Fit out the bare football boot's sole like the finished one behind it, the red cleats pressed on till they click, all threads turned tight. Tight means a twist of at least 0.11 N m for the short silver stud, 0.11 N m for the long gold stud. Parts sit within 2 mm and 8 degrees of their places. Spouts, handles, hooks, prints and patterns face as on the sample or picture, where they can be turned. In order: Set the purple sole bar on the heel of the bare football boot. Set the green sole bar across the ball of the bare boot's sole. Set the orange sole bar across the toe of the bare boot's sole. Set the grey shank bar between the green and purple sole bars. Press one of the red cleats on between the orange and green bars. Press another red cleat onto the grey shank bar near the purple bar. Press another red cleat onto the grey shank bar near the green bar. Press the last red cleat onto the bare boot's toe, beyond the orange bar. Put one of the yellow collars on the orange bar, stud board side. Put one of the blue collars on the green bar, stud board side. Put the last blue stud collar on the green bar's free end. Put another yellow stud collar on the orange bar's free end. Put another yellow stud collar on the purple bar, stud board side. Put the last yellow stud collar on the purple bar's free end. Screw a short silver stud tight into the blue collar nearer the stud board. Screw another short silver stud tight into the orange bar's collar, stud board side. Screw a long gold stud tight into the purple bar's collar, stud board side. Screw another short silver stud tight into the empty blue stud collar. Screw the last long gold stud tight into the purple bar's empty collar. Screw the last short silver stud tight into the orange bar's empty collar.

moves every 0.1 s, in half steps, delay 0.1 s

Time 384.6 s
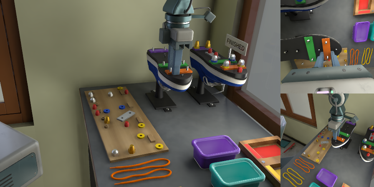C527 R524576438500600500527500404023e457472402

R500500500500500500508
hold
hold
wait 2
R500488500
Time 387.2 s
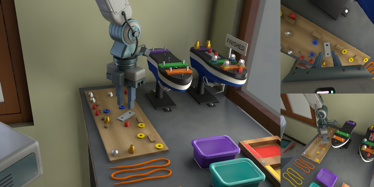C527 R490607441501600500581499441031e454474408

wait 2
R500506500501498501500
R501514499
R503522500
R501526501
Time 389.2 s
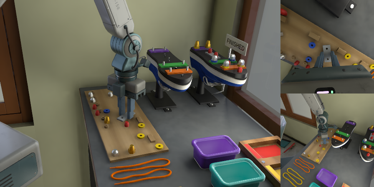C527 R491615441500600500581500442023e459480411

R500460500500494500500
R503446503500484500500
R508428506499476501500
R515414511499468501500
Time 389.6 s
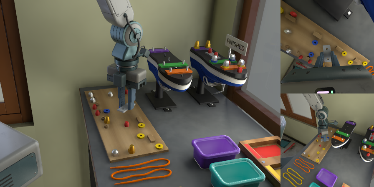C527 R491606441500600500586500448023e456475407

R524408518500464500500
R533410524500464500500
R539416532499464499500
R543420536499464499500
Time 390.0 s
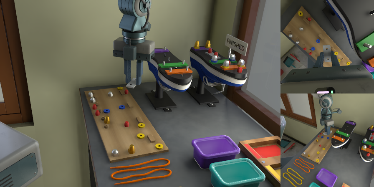C527 R497586446500600500596500472023e453468399

R549424539500464500500
R553430541500464500500
R557440546500464500500
R557446548500466500500
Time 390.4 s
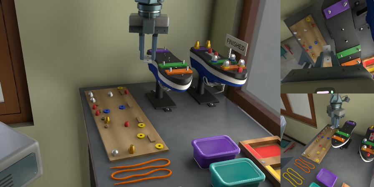C527 R507571455500600500600500499023e455468398

R556458544500470500500
R550472541500474500500
R541492533500478500500
R530508524500484500500
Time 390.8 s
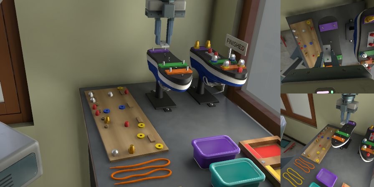C527 R519563464499600500598501521023e462475402

R516514512500490500500
R505512503
R500506500501498499500
R500504500
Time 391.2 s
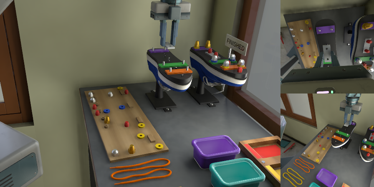C527 R522565467499600500596501528023e466480404

hold
R500500500
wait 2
R500502500
R500508500
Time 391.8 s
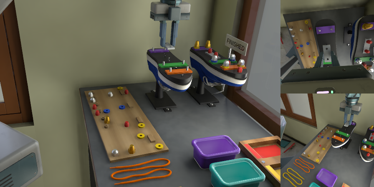C527 R522565467499600500596500528023e466480404

R500512500
R500512500501500499500
R500510500
R500510500
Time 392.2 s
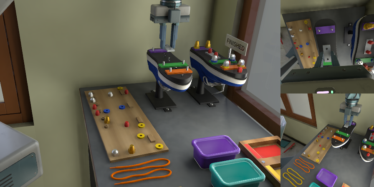C527 R522567467500600500596500528023e466480404

R500512500
R500512500
R500512500
R500512500
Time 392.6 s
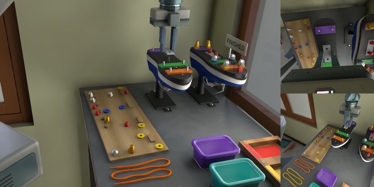C527 R522570467500600501596500528023e466481404

R500512500
R500510500
R500510500
R500510500
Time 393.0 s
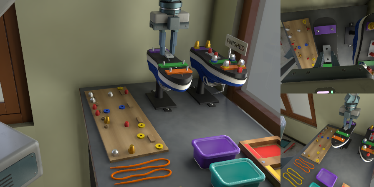C527 R522572467500600501596500528023e467481405

R500512500
R500512500
R500510500
R500506500
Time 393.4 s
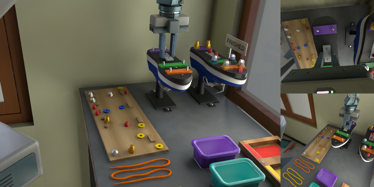C527 R522575467500600501596500528023e467482405

hold
hold
R500500500500500500510
R500500500500500500508
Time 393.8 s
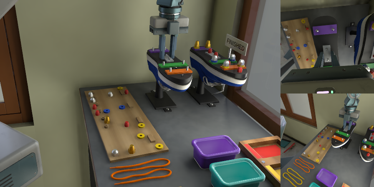C527 R522576467500600501596500528023e467482406

R500498500
hold
hold
hold
R500490500
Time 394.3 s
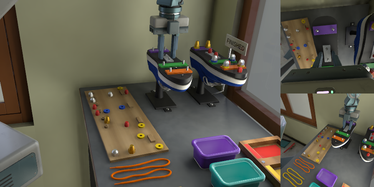C527 R522575467500600501596500528031e467482405

R499480499
R492472491
R484472479500502500500
R468476459
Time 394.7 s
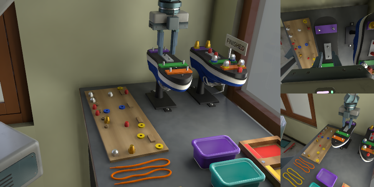C527 R521571466500600501596500528031e466480404

R454484439500502500490
R440494425
R437508417500502500500
R436526420499502501500
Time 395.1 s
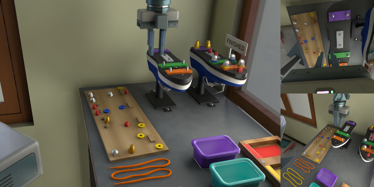C527 R510569452500600501596499526021e459469396

R439540423499502501500
R446556430499502501500
R452570438499504501500
R463582450
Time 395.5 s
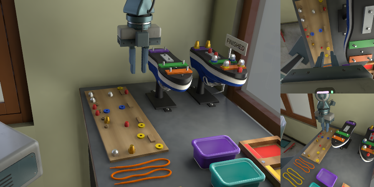C527 R498579436500600501597500525021e452462388

R471588462500502500500
R480584475
R487576485500502500500
R493562493
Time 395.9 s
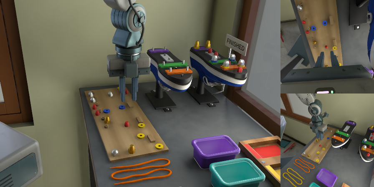C527 R492597428500600501597500523021e456465390

R497548497
R499532499
R500520500
R500510500
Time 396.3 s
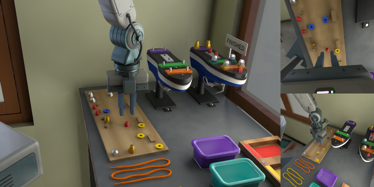C527 R492606427500600501598500522021e461470395

hold
hold
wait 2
R500506500499500501500
R500514500
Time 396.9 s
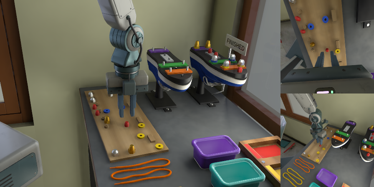C527 R492607427500600500597500522021e462471395

R501522501
R500526500
R500526500
R500524500
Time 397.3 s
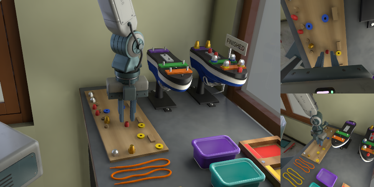C527 R492612428499600500597501522021e464474398

R500518500
R500512500
R500506500
hold
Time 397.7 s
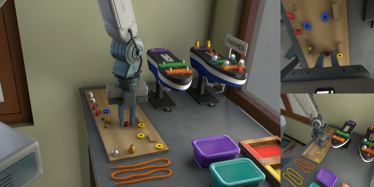C527 R492615428499600500597501522021e466477399

hold
R500500500500500500479
hold
hold
hold
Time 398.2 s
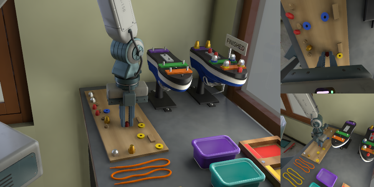C527 R492615428500600500597500522013e466477400

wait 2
R499488499
R499476499
R500456500
R504438502
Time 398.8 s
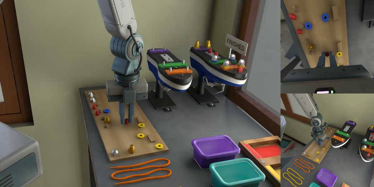C527 R492612427500600500597501522013e465475398

R510418505500498500500e459456469
R519404510
R530400516
R541402519499498501500
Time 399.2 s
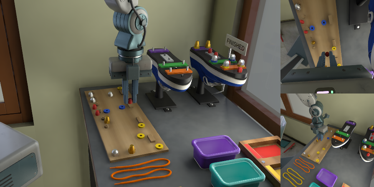C527 R495593429500600500597500523013e457466392

R554410524499496501500
R564418529
R573430534500498500500
R577440538
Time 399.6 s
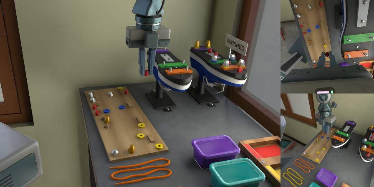C527 R507574435499600500597501525013e454463387

R576456537500498497500
R569472532
R557488527500498500500
R543502521
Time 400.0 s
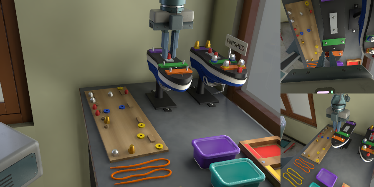C527 R522566443500600499596500526013e461468391

R525510513
R510512505
R503508500
hold
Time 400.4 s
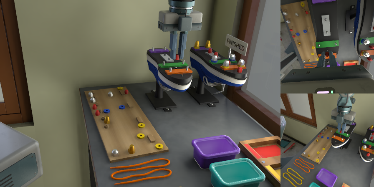C527 R527568445499600499596501527013e466473393

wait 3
R500502500
R500506500
R500512500
R500512500
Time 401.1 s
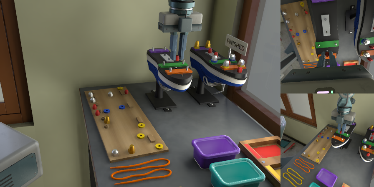C527 R527569445499600500596501527013e466473393

R500512500
R499512499
R500512500
R500512500
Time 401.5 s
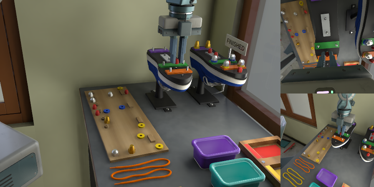C527 R527571445499600500596501527013e466474394

R500512500
R500512500
R500510500
R500510500
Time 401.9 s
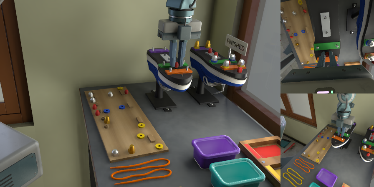C527 R527574445499600499596501527013e467475394

hold
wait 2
R500502500
R500508500
R500514500
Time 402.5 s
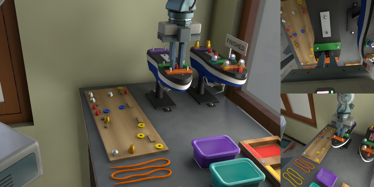C527 R527575445500600500596501527013e467475395

R500520500
R500526500
hold
R500526500
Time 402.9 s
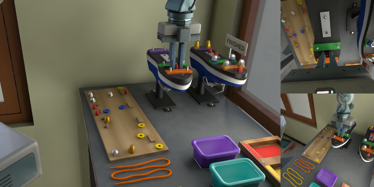C527 R527575445500600500596500527013e468475395

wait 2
R500516500
R500510500
R500502500
R500498500
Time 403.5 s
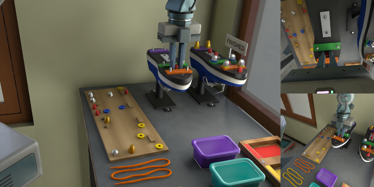C527 R527575445500600500596500527013e468475395

R500496500
hold
hold
R500498500500500500510
R500498500500500500508
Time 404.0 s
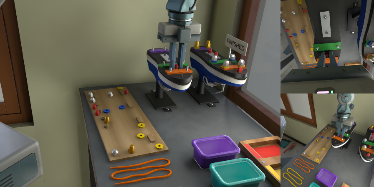C527 R527575445499600500596501527013e468475395

hold
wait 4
R500492500
R499480501
R493468501501502499500
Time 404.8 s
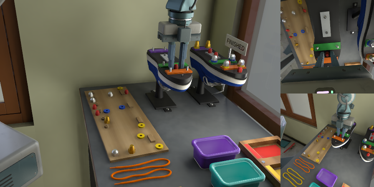C527 R527575445499600499596501527021e467475394

R482462500500504500500
R456472502500506500500
R432490508500508500500
R412510509500508500500
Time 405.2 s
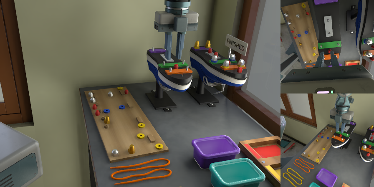C527 R522568445500600500597500524021e463470393

R403524509500510500500
R402534510500512500500
R405538510500512500500
R405544510501510501500
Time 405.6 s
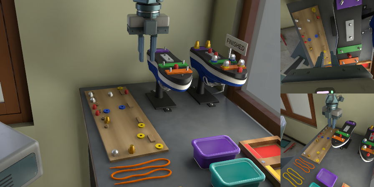C527 R502572447500600500599500517021e453464393

R407550511501510501500
R410554511500512500500
R413558511500512500500
R419562511500510500500
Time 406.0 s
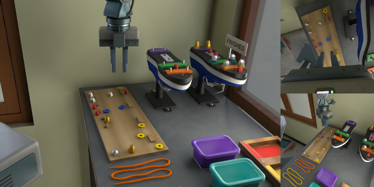C527 R482583449500600500600500508021e446463396

R427566512501510501500
R443564511501510501500
R457560509500508500500
R475552509500506500500
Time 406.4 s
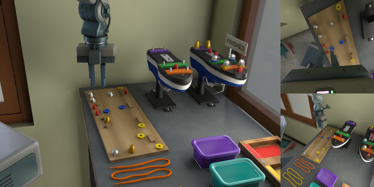C527 R467596451500600500600500501021e443466404

R488544505500504500500
R500530503500504500500
R503518500
R503508500
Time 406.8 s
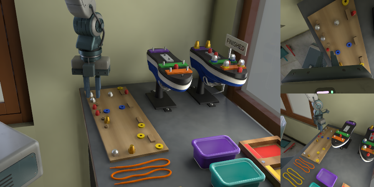C527 R463606452501600500600499497021e443471411

hold
hold
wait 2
R500506500
R501514499501500501500
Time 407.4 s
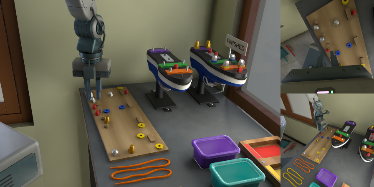C527 R464607452501600500600499496021e444472412

R501522499
R501526499
R500526500
R500524500
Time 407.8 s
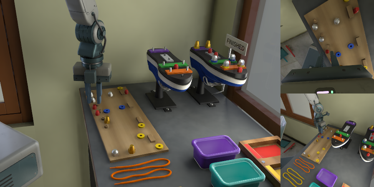C527 R464611452500600500600500496021e446474414

R500518500
R500512500
R500506500
hold
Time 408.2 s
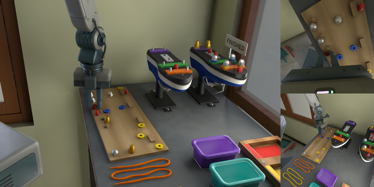C527 R464615452500600500600500496021e447477416

hold
R500500500499500501479
hold
R501500501500500500500
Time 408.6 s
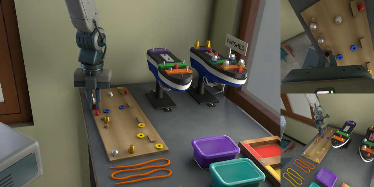C527 R464615452499600500600501496013e447477416

hold
hold
hold
R499488499
R500476500500502500500
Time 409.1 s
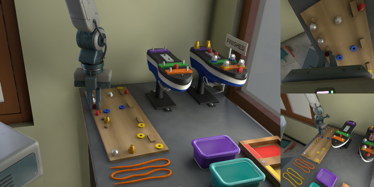C527 R464615452500600500600500496012e447477416

R507458502500508500500
R519444507500516500500
R540430512500526500500
R560422519500532500500
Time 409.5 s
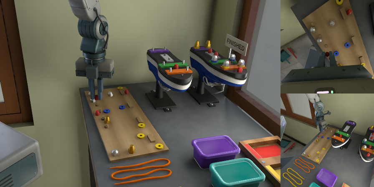C527 R467605453500600500599500488012e445472412

R572422524500536500500
R579426526500536500500
R582430526500536500500
R583434527500538500500
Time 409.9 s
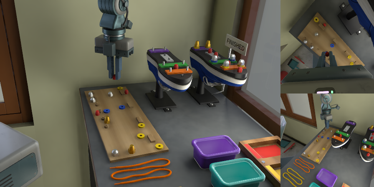C527 R483589459500600500593500462012e445469407

R585438529500538500500
R588440529500536500500
R588442529500536500500
R583446527501534499500
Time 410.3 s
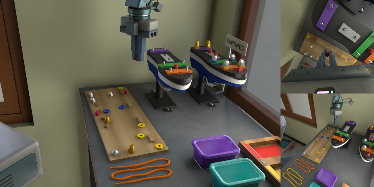C527 R501575465500600500579500438012e449471408

R574456525501530499500
R565466522500526500500
R553478517500520500500
R540490512500514500500
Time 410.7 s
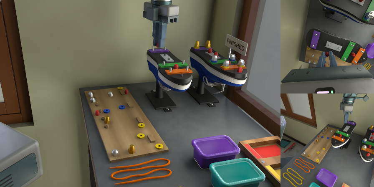C527 R516566471500600500564500423012e456478412

R522500507501510499500
R510508505
hold
hold
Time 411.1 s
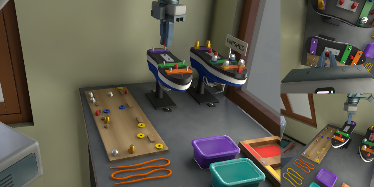C527 R521567472500600501559500419012e459482414

R500502500
hold
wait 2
R500502500
R499506499
